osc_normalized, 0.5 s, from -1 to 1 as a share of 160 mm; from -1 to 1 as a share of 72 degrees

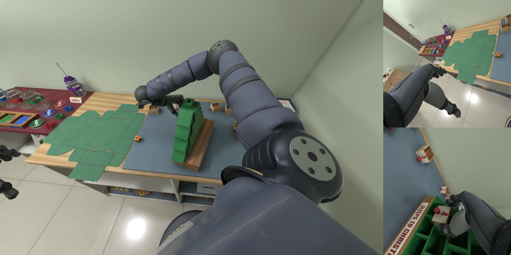R 492 -341 159, -56 -32 -76, 48 -88 1, 44, tips 15 17 124, 24 77 125, 7 77 125, -10 43 56, -22 42 51. L 460 180 332, 0 0 -100, -100 0 0, 96, tips 15 12 123, 21 -106 124, 4 -106 125, -13 -107 122, -28 -104 102. Base. Head -42 50. Camera 108 -52 617, 48 -43 -77, -67 -74 0

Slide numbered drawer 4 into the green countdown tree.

[-0.010, -0.005, -0.003, 0.005, -0.005, 0.000, 0.36, -0.009, -0.126, 0.032, 0.004, 0.066, 0.013, 0.004, 0.066, 0.019, 0.000, 0.000, 0.000, 0.000, 0.000, 0.000, 0.000, 0.000, 0.000, 0.000, 0.000, 0.000, -1.00, 0.000, 0.000, 0.000, 0.000, 0.000, 0.000, 0.000, 0.000, 0.000, 0.000, 0.000, 0.000, 0.000, 0.000, 0.000, 0.000, 0.000, 0.000, 0.000, 0.000]
